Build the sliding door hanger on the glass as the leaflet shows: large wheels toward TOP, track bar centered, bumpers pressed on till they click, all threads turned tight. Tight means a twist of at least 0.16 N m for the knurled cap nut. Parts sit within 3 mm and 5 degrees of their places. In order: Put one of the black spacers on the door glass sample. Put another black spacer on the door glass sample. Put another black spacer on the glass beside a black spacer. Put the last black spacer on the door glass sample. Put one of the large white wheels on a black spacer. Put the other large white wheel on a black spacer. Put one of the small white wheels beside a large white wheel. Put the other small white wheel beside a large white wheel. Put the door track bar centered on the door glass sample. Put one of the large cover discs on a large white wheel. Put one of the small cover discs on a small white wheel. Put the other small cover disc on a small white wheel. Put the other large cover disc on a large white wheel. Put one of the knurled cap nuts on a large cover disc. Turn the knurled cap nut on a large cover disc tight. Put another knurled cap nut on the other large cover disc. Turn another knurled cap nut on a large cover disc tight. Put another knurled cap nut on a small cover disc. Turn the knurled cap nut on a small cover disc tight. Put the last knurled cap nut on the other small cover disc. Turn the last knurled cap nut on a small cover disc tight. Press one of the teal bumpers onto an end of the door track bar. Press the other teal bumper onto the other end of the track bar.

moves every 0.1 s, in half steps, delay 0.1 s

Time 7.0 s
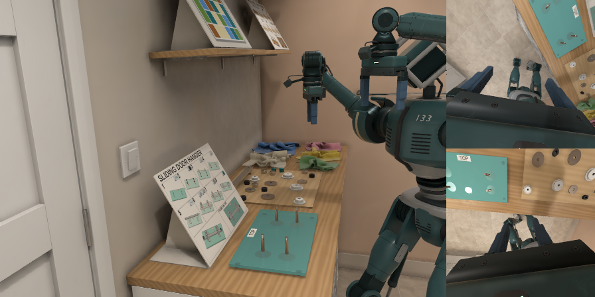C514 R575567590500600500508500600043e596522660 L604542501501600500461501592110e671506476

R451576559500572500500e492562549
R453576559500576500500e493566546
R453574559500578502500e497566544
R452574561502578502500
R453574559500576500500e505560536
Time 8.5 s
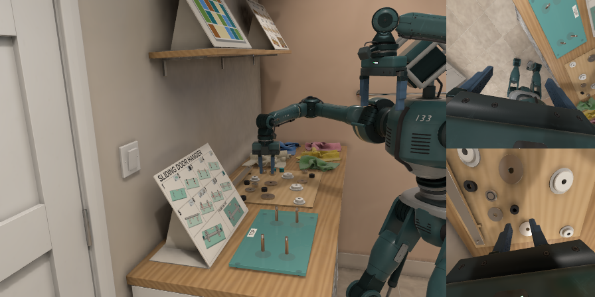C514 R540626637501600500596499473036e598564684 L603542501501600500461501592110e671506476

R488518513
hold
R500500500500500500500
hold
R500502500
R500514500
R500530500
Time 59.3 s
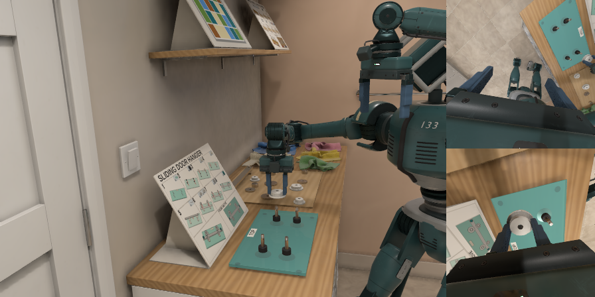C514 R541622565500600501595500468042e568583633 L593542473501600500461501592110e661506448

hold
hold
hold
hold
R497510486
R493518475
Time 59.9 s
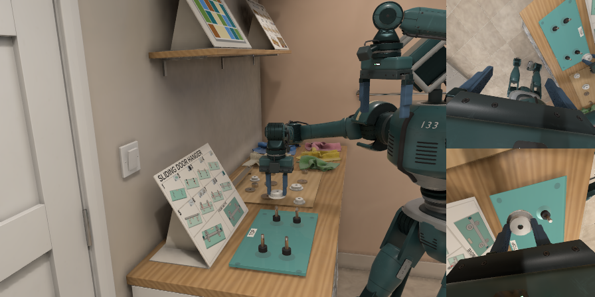C514 R540622563500600500595500468042e567583631 L593542473501600500461501592110e661506448

R491522469
R492518471
R496516480
R498516492
R500516500
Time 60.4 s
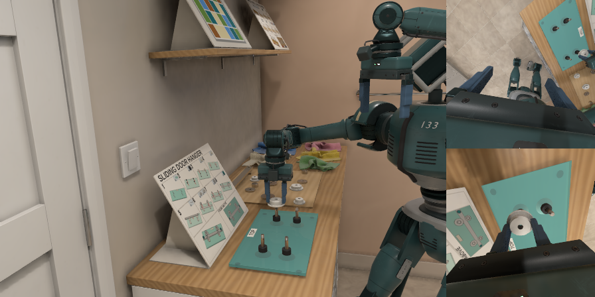C514 R539627557500600501595500468042e564585626 L593542473501600500461501592110e661506448

R500518502
R500524500
R500530500
R500532500
R500530500
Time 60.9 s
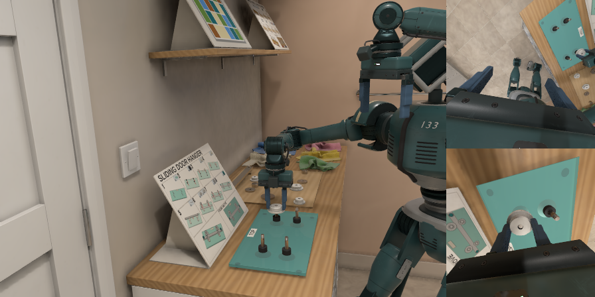C514 R539634557500600501595500468042e565588626 L593542473501600500461501592110e661506448

R500520500
R500510500
R500504500
R500502500500500498500
hold
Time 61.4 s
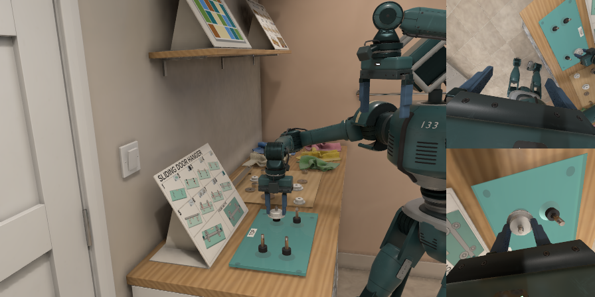C514 R539637557500600501595500468042e566589626 L593542473501600500461501592110e661506448

hold
R500500500500500500512
hold
hold
hold
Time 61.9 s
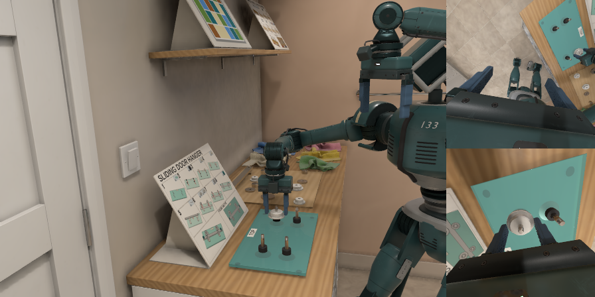C514 R539637557501600500595500468054e566589626 L593542473501600500461501592110e661506448

R500498500
R500484500
R500464500
R501442504
R502432512
R513448534
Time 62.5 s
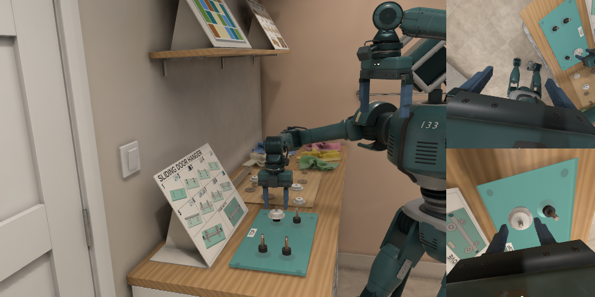C514 R539630558500600500595500468054e565587626 L593542473501600500461501592110e661506448

R523472559
R531494581
R536504593
R539510600500500500500
R537508600
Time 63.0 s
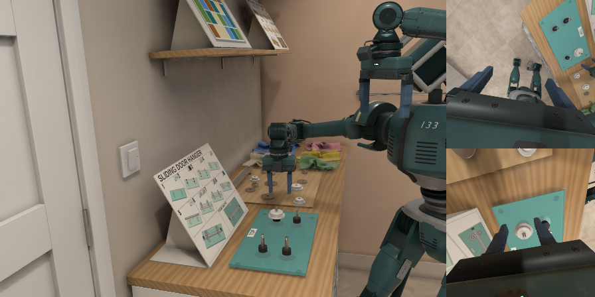C514 R545623574500600500595500468054e574582641 L593542473501600500461501592110e661506448

R539508600
R539510598
R539510600
R537510600
R537508598
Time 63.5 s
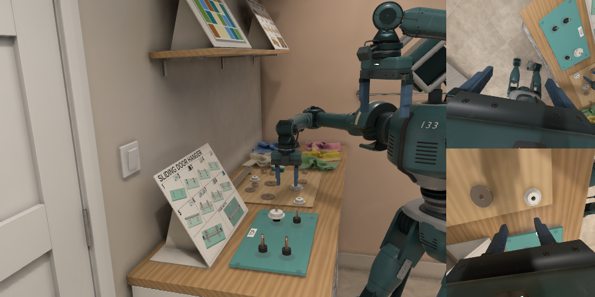C514 R556626600500600500595500468054e598571662 L593542473501600500461501592110e661506448

R537508600
R539508600e607446521
R537510598e599460512
R536510595
R533508589
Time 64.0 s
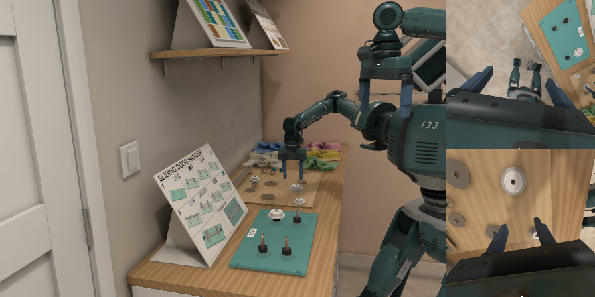C514 R568628628500600500595499468054e630554669 L593542473501600500461501592110e661506448

R525506570502500502500
R518504547
R509502525
hold
hold
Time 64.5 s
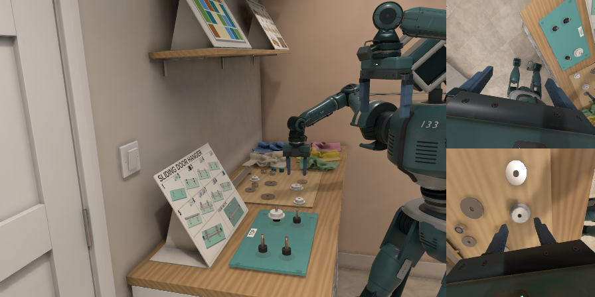C514 R574629642500600500595500468054e639550668 L593542473501600500461501592110e661506448

hold
R498512500
R498528500
R498546500
R498556500
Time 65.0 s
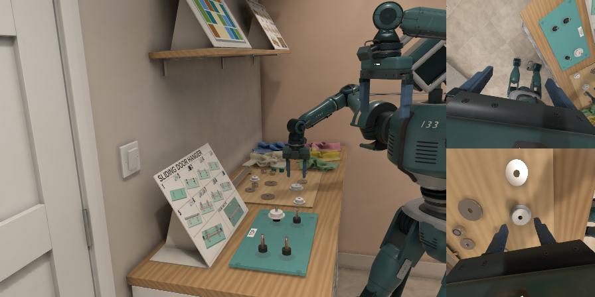C514 R573633642500600500595500468054e638551668 L593542473501600500461501592110e661506448

R498550500
R500538500
R500522500
R500510500
hold
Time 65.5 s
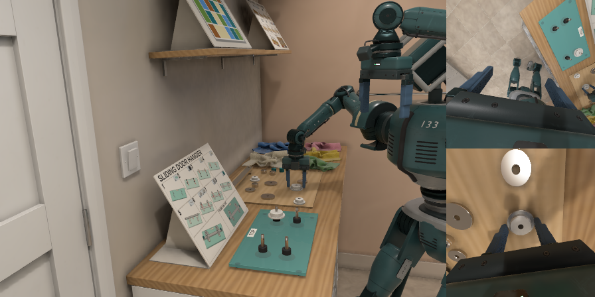C514 R573643642500600501595500468054e632552669 L593542473501600500461501592110e661506448

hold
hold
R500500500500500500480
hold
hold
hold
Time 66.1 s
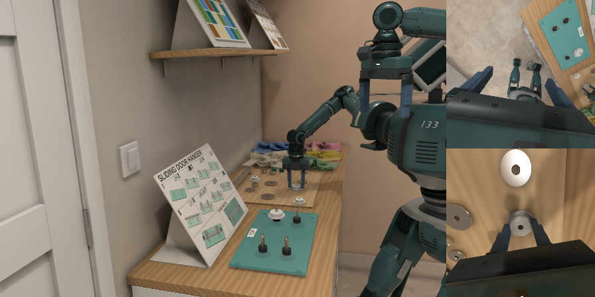C514 R573644642500600501595500468043e632552669 L593542473501600500461501592110e661506448

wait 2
R500490500
R500472500e514500499
R496454493e518500500
R492440479e510500500
R485444456500500498500e488506502
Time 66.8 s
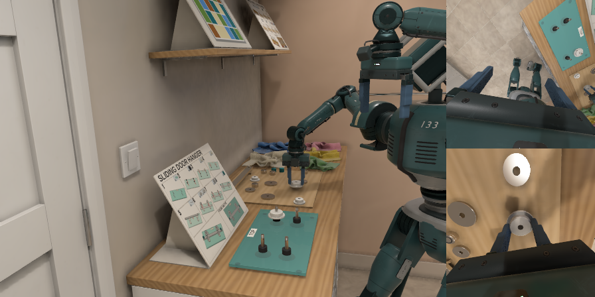C514 R572637641500600501595500468042e635552668 L593542473501600500461501592110e661506448

R474462426
R467480403
R463486393
R463486393
R463486393
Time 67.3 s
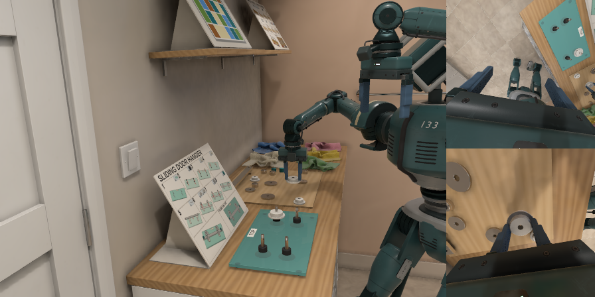C514 R564628619501600501595500468042e615561668 L593542473501600500461501592110e661506448

R461486394
R461486394
R461486394
R461486394
R461488394e405542420
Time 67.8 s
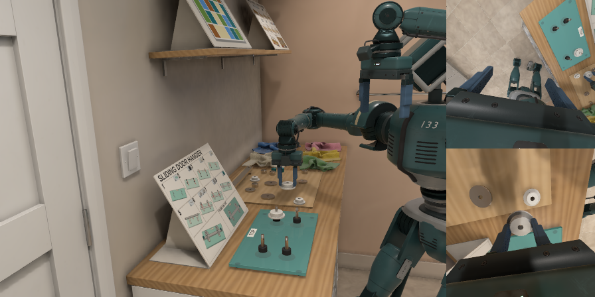C514 R553625591500600501595500468042e586577654 L593542473501600500461501592110e661506448

R463490393
R463492393
R463496393
R461498392498500500500
R461500392
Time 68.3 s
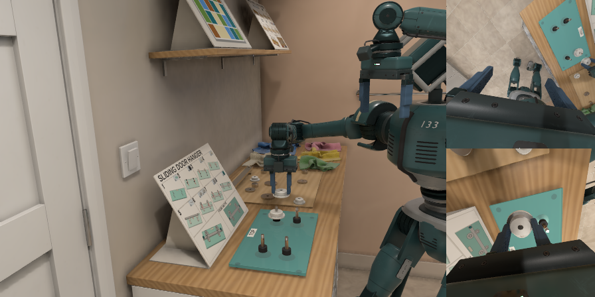C514 R543623563501600501595500468042e566584629 L593542473501600500461501592110e661506448

R461500394
R461498394
R461500394
R461500394
R461500394
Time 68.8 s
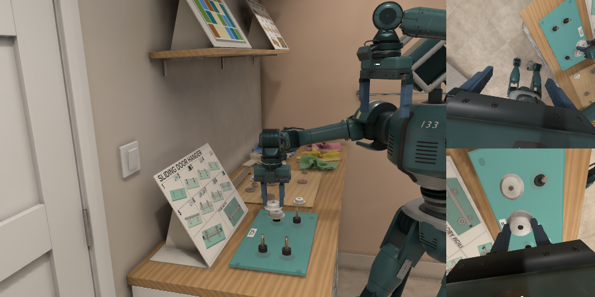C514 R533623538501600501595499468042e558585606 L593542473501600500461501592110e661506448

R462500398
R467500411
R476500436
R484500463
R491500486
